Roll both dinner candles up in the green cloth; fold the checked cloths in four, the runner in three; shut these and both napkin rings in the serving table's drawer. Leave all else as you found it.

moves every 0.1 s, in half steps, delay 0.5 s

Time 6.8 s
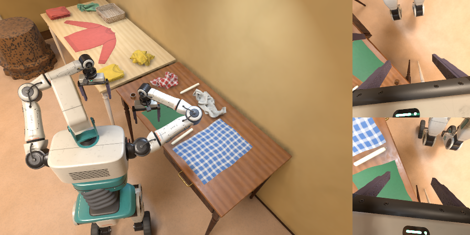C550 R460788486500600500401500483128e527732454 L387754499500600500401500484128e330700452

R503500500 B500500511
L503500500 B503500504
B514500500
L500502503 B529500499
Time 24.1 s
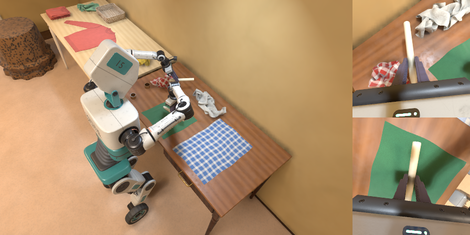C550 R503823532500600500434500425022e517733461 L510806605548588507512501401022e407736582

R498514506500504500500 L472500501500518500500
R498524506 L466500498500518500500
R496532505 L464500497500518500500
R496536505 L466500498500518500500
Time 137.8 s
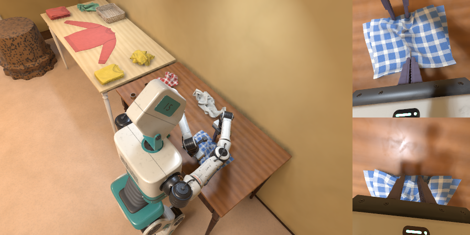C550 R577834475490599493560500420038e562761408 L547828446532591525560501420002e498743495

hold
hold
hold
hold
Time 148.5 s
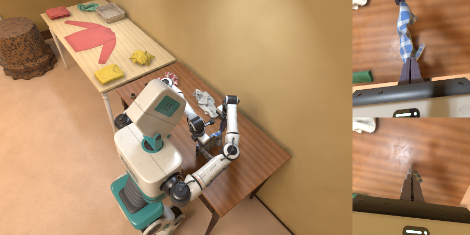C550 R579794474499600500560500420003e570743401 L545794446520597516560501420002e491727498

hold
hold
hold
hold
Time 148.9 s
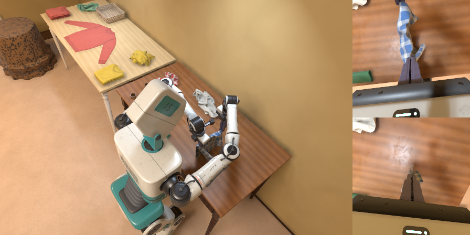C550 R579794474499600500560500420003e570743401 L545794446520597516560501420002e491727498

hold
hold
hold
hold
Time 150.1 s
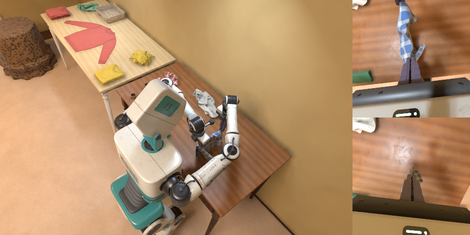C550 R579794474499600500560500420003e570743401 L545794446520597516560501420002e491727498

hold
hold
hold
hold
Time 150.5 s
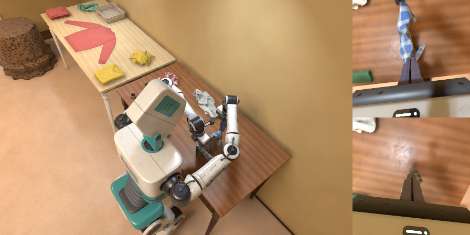C550 R579794474499600500560500420003e570743401 L545794446520597516560501420002e491727498

hold
R501500498 L500498500500502500500
R509498489500508500500 L501498496500508500500
R517496478500516500500 L500496493500514500500
R520494470500520500500 L502496491500520500500
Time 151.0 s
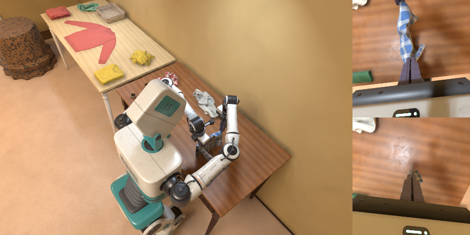C550 R579794474499600500560500420003e570743401 L545794446520597516560501420002e491727498

R523494467500520500500 L503494492500520500500
R522496464500520500500 L504496491500520500500
R525498461500522500500 L507496490500522500500
R526498457500524500500 L509498492500524500500
R527496455500526500500e524492455 L509498492499526502500
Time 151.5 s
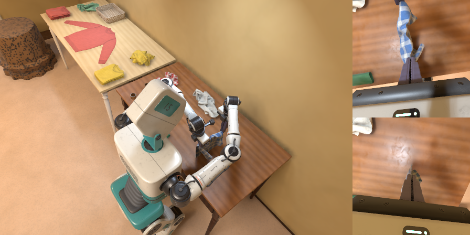C550 R582794471499600500554500416003e573743397 L545794445521597515554501416002e491727499

R528498451500528500500e525488448 L513498490499528502500
R530498445500530500500e524494445 L516498489500530500500
R529498442500530500500e522500449 L519500489500530500500
R529498439499530502500e518490443 L520500490500530500500
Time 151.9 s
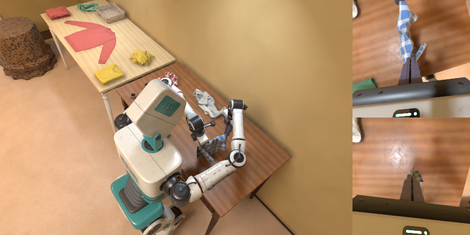C550 R587793463499600500539500408003e578744389 L546793443524597511539501408002e491728499

R528498441499530502500e515488444 L521498489498530499500
R528498441500530500500 L521498489500530497500
R525500441498530499500 L524500488500532500500
R525500441498532499500 L527500488500532500500
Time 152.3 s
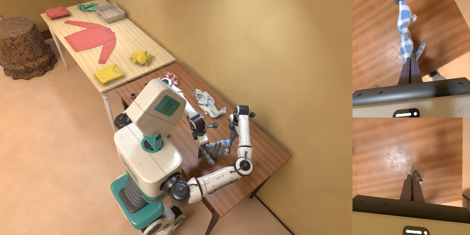C550 R592792453500600501522501402003e582742380 L549792441525597507522501402002e491729500

R526500439500532500500 L530500487500530500500
R525500438499530502500 L531500489500530500500
R522500439499530502500 L533500487500530500500
R519500442500530500500 L533500490500532500500
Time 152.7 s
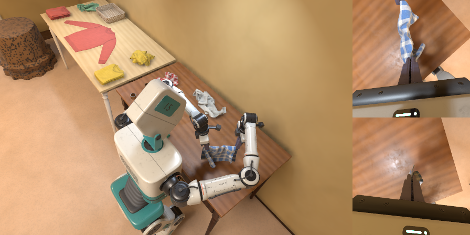C550 R598792440500600501499501400003e586741367 L553792439526597500499501400002e492731499

R515500444500532500500 L533500490501532498500
R512500449500532500500 L532500492500530497500
R508500453500530500500 L529500495500530500500
R506500456499530502500 L528500496500530500500
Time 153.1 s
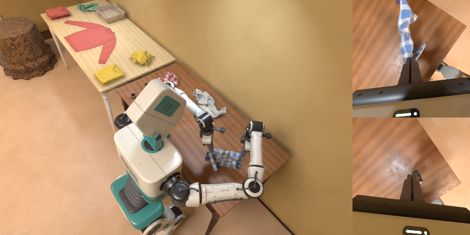C550 R604792427500600501475500403003e587742355 L560792436525597494475501403002e495733497

R504500458499530502500 L528500496500530500500
R502500461498528499500 L530500497501530498500
R499500462498528499500 L528500499501530498500
R497498465499530502500 L527500501500530500500
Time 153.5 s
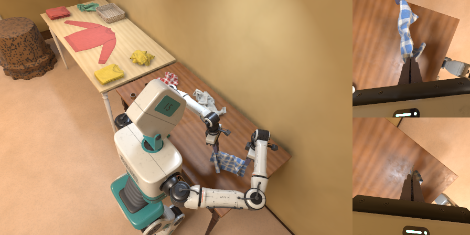C550 R607792414500600501453501412003e587743344 L567792434523597489453501412002e498736494

R494500468499530502500 L527500501500530500500
R493500472500528500500 L526500502498526499500
R493500482500516500500 L514500501500516497500
L504498501501506498500
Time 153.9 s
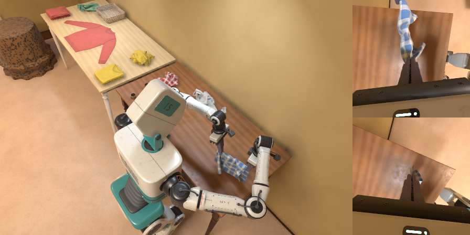C550 R608792405500600501435501424003e586744336 L573792433520597484434501424002e501737490

hold
hold
hold
hold
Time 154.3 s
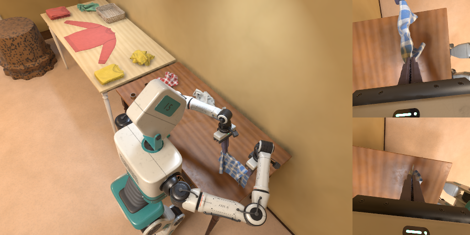C550 R607792398500600501419501441003e584744329 L579792433516597479420501440002e504739485

R500500500500502500500
hold
hold
hold
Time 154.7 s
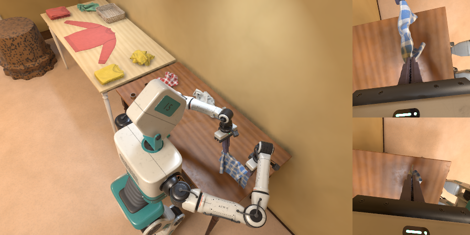C550 R607792398500600500418500442003e584744328 L580792433516597479418501443002e505739484

hold
hold
R499500502 L499500502
R493500510503500502500 L494500508505500504500
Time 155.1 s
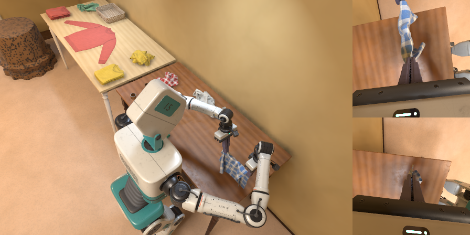C550 R607792398500600500418500443003e584744328 L580792433516597479418501443002e505739484

R485498516505500504500 L486500515511500509500
R480498520506500505500 L483498515514500511500
R480500520506500505500 L482498517514500511500
R481500521506500505500 L482498517511500511500
R480500523506500505500 L483498519513500510500
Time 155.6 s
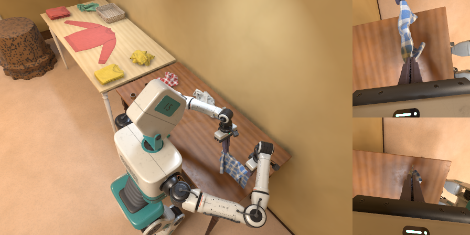C550 R607792398500600500418500443003e584744328 L580792434516597479418501443002e505739484

R480500523506498505500 L483498519513500510500
R480500520506500505500 L485498516513500510500
R489500511505500504500 L491498508
L496500502503500502500
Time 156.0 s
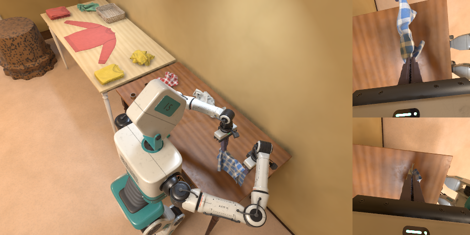C550 R603792401497600505418500443003e584745329 L576792437509599488418501443002e506736481

R500500500
hold
hold
hold
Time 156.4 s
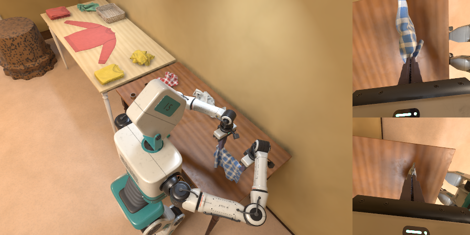C550 R599792406493599509418500443003e584745330 L573791441502600497418500443002e507734478

hold
hold
hold
hold
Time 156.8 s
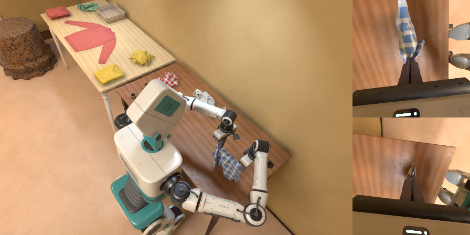C550 R598792407493599510418500442003e584745330 L572791441501600499418500443002e507734478

hold
hold
hold
hold
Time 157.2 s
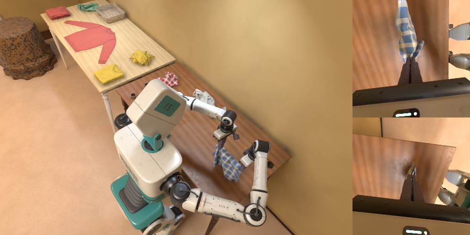C550 R598792407493599510418500442003e584745330 L572791441501600499418500443002e507734478

hold
hold
hold
hold
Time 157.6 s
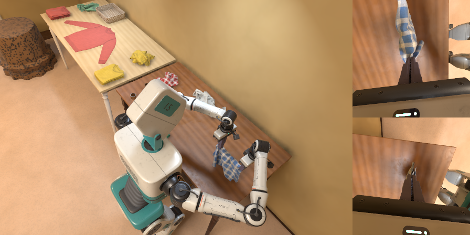C550 R598792407493599510418500442003e584745330 L572791441501600499418500443002e507734478

hold
hold
hold
hold
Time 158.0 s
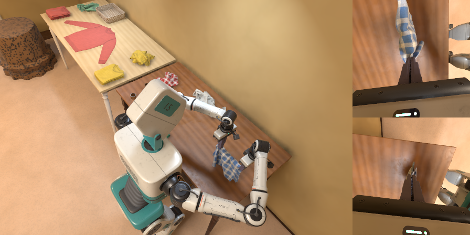C550 R598792407493599510418500442003e584745330 L572792441501600499418500443002e507734478

R504500495498500499500
R506500492
R507500490498500499500
R509500489497500498500
R510500490
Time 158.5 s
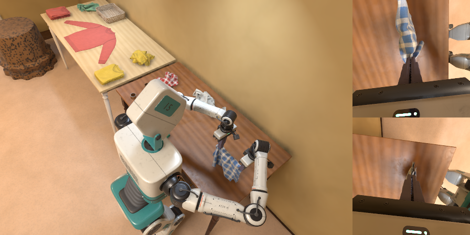C550 R598792407493599510418500442003e584745330 L572792441501600499418500443002e507734478

R509500492497500498500
hold
hold
hold
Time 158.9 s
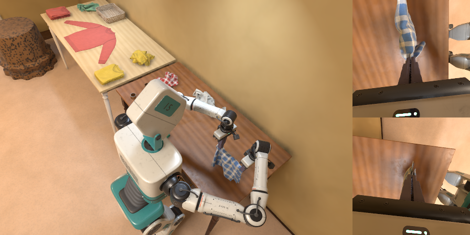C550 R599792405494599509418500442003e584745329 L572791441501600499418500443002e507734478

hold
hold
hold
hold
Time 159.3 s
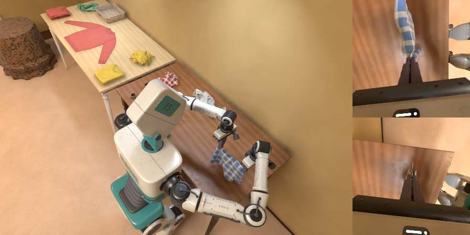C550 R601792404495600507418500442003e584745329 L572792441501600499418500443002e507734478

hold
hold
hold
hold
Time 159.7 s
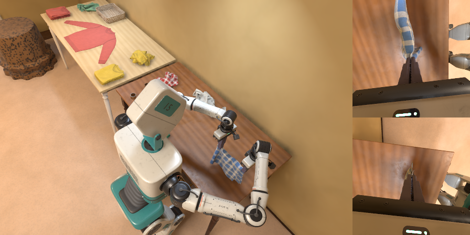C550 R601792404495600507418500442003e584745329 L572792441501600499418500443002e507734478

hold
hold
hold
hold
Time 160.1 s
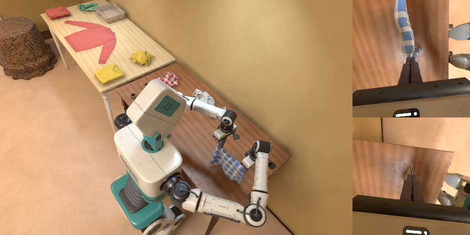C550 R601792404495600507418500442003e584745329 L572792441501600499418500443002e507734478

hold
hold
hold
R502500497
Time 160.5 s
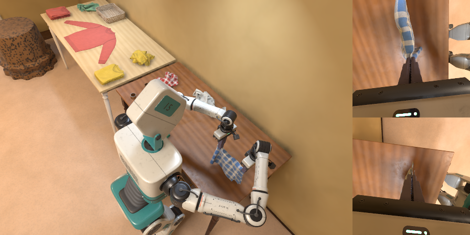C550 R601792404495600507418500442003e584745329 L572792441501600499418500443002e507734478

R505500494
R505500494
R505500494
hold
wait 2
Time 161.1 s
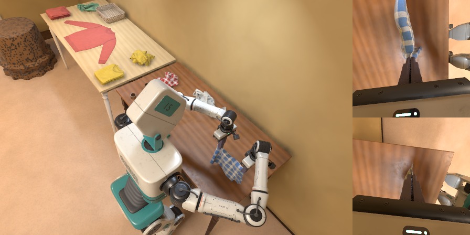C550 R601792403495600507418500442003e584745329 L572792441501600499418500443002e507734478

hold
hold
hold
hold
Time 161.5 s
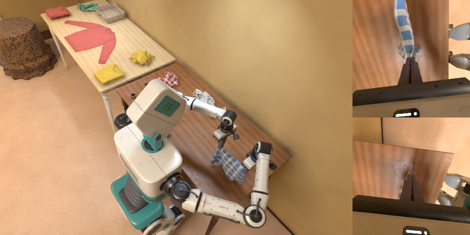C550 R602792402495600507418500442003e584745328 L572791441501600499418500443002e507734478

hold
hold
hold
hold
